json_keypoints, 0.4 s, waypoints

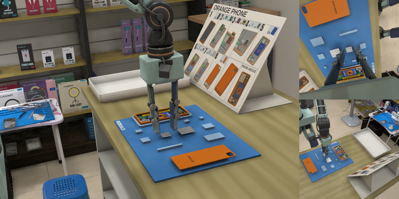R 498 50 47, 0 0 -100, -100 5 0, 35. Camera 150 -782 467, 33 87 -36, 93 -37 -7
{"arm": {"points": [497.4, 49.1, 166.8, 525.4, 48.3, 46.9, 470.4, 50.9, 46.7]}}

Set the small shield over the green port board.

{"arm": {"points": [496.9, 47.8, 151.8, 524.7, 46.2, 31.9, 469.8, 49.3, 31.8]}}
